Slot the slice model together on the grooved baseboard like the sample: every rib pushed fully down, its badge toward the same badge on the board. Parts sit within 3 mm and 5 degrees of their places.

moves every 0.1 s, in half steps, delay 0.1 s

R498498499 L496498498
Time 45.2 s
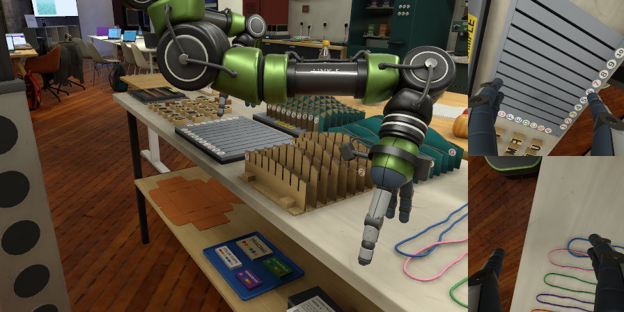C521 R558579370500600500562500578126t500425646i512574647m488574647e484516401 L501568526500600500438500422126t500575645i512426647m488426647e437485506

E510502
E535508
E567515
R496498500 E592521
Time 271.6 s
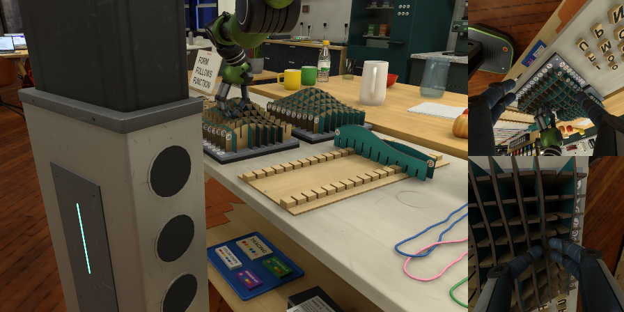C521 R497569517483598493416482450011t500486645i512514646m488514647e515496429 L438543532543590503535480592094t500556646i512445647m488445646e447519441

R486498486t500499500
R482500484
R481502487
R488504492
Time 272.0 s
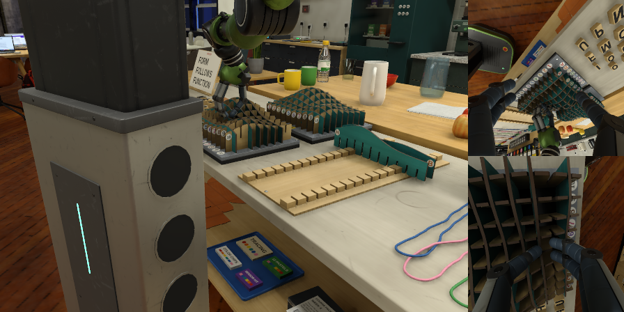C521 R495569515483598493416482450012t500485645i512514646m488514647e515497428 L438543532543590503535480592094t500556646i512445647m488445646e447519441

R495506494
Rt500501500
hold
R498494494
R498480494
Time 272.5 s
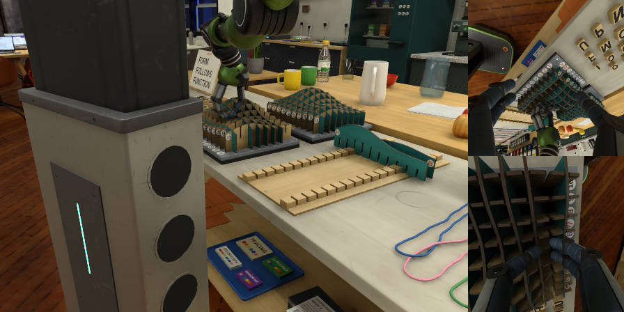C521 R494570515483598494415482450012t500484645i512514646m488514647e514497428 L438543532543590503535480592094t500556646i512445647m488445646e447519441

R506456492
R522436489501500502500t500502500
R559436477505500503500
R594450463508500504500
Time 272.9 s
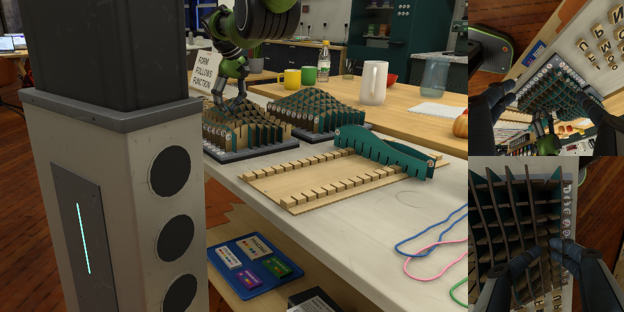C521 R495563514482598494416482450012t500485646i512514646m488514647e515499426 L437543532543590503535480592094t500556646i512445647m488445646e447519441

R628472451509500505500
R646486444511500507500
R655494442511500507500
R655498442512500505500
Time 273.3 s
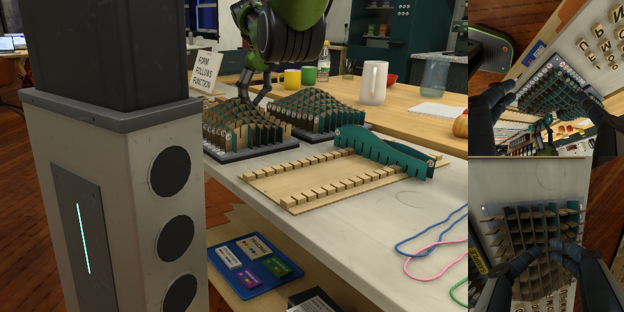C521 R519558506478598500416482448012t500485646i512514646m488514647e527510411 L438543532543590503535480592094t500556646i512445647m488445646e447519441

R655498442512500505500
R653498441512500505500
R655498442512500505500
R656498441512500505500
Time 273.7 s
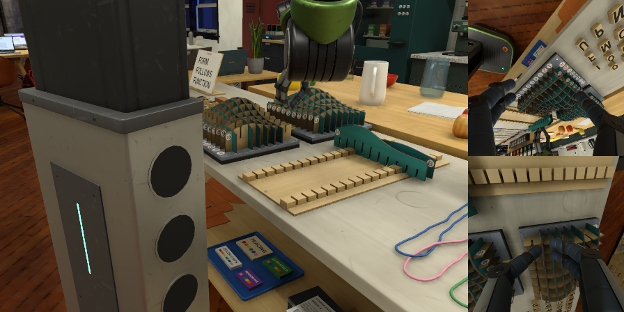C521 R541558498475597506417482447012t500485646i512514646m488514647e534514402 L438543532543590503535480592094t500556646i512445647m488445646e447519441

R656496441512500505500
R655496439512500505500
R653498441512500505500
R652502442512500505500
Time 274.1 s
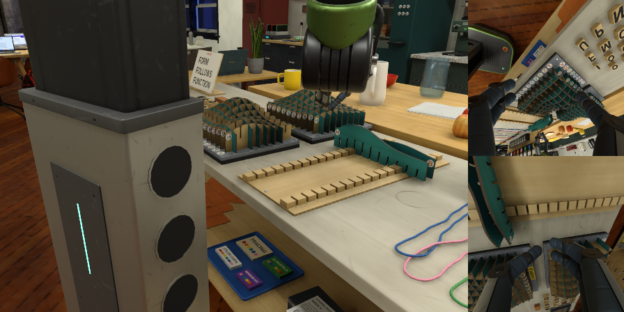C521 R567557489472595513418483446012t500485646i512514646m488514647e539516393 L438543532543590503535480592094t500556646i512445647m488445646e447519441

R638518448512502505500
R618534454509502505500
R580550468
R546554480503500500500
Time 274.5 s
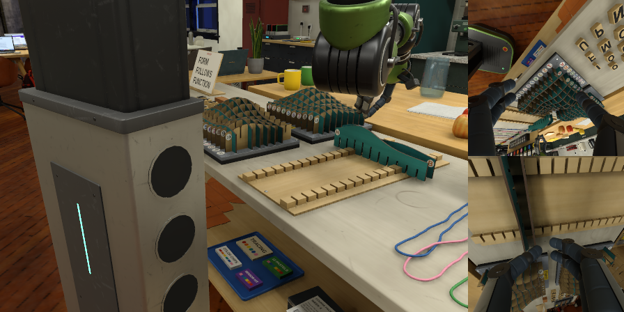C521 R589561481468593519418483445012t500485646i512514646m488514647e545517389 L438543532543590503535480592094t500556646i512445647m488445646e447519441

R519546489
R506534495502500499500
hold
hold
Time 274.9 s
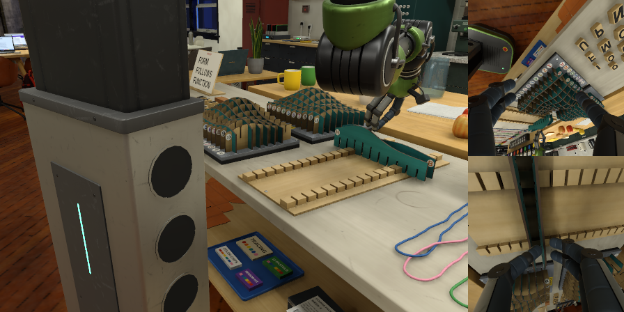C521 R593568479468593519418483445012t500485646i512514646m488514647e546517389 L438543532543590503535480592094t500556646i512445647m488445646e447519441

hold
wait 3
R497500500
hold
hold
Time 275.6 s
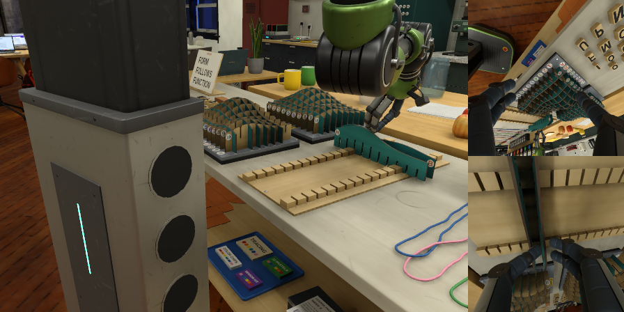C521 R593569480468593520418484445012t500485646i512514646m488514647e546517388 L438543532543590503535480592094t500556646i512445647m488445646e447519441

hold
hold
R499508496
R499518496
R499526496
